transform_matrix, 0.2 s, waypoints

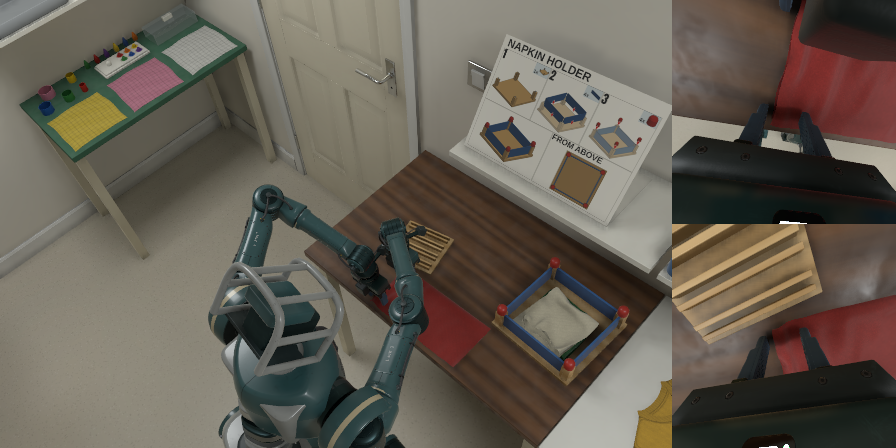R 528 117 780, 6 -9 -99, 3 -100 9, 44. L 409 117 780, 10 -9 -99, 3 -100 9, 44. Base. Camera -168 -658 2369, 33 53 -78, 73 -67 -14
right matrix: 0.998 0.027 0.061 0.528 0.033 -0.995 -0.089 0.117 0.058 0.091 -0.994 0.780; gripper: 0.044
left matrix: 0.994 0.027 0.105 0.409 0.036 -0.996 -0.086 0.117 0.102 0.089 -0.991 0.780; gripper: 0.044
base: 0.000 0.000 0.000

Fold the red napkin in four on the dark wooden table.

right matrix: 0.998 0.028 0.056 0.529 0.033 -0.995 -0.093 0.116 0.054 0.095 -0.994 0.773
left matrix: 0.993 0.026 0.114 0.411 0.036 -0.996 -0.087 0.117 0.111 0.090 -0.990 0.774
